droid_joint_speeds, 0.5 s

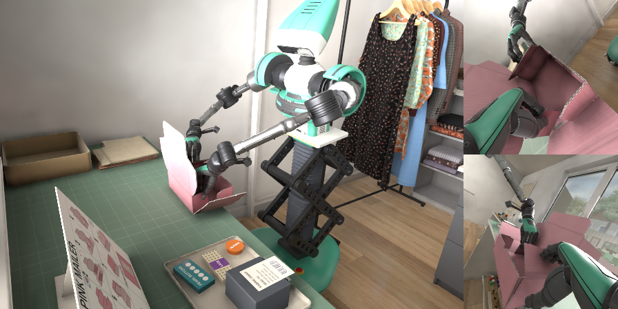R joints 35 55 -51 99 137 -22 -76, 519 -97 844, 26 59 -76, 51 59 63, 83, tips 15 -2 124, 21 96 125, 4 96 125, -13 96 122, -28 96 106. L joints 102 32 -125 71 -31 37 85, 600 115 818, 27 -1 -96, 6 100 1, 0, tips 17 -41 124, 22 -54 126, 6 -50 125, -12 -46 121, -28 -49 109. Torso joints 239. Base. Camera 1115 1079 1440, -51 -77 -39, -84 54 3

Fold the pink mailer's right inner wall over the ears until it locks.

[0.12, -0.12, 0.02, -0.23, -0.06, -0.35, -0.15, 0.13, 0.000, 0.000, 0.000, 0.000, 0.000, 0.000, 0.000, 0.000, 0.000, 0.000, 0.000, 0.000, 0.000, 0.000, 0.000, 0.00, 0.00, 0.00, 0.00, 0.00, 0.00, 0.00, 1.00, 0.000, 0.000, 0.000, 0.000, 0.000, 0.000, 0.000, 0.000, 0.000, 0.000, 0.000, 0.000, 0.000, 0.000, 0.000, 0.000, 0.000, 0.000, 0.000]
